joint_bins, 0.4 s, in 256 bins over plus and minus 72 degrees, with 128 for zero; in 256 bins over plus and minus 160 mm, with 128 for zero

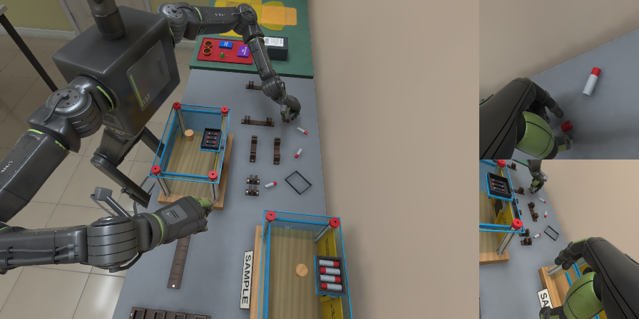R joints 85 86 -71 108 122 -71 -43, 392 -324 311, 4 9 -100, 42 90 9, 64, tips 15 7 124, 23 86 125, 7 86 125, -10 40 66, -21 39 60. L joints 64 60 -96 101 30 -67 100, 484 361 22, 0 0 -100, -80 -61 0, 14, tips 15 -26 124, 15 -67 125, 6 -44 74, -10 -40 66, -22 -39 60. Torso joints 448. Base. Camera 565 -474 892, -19 52 -83, 92 38 3

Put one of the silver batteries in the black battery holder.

128 128 128 128 128 128 128 171 128 128 128 128 128 128 128 128 128 128 128 128 128 128 128 128 126 125 125 127 131 131 38 128 128 128 128 128 128 128 128 128 128 128 128 128 128 128 129 128 128 128
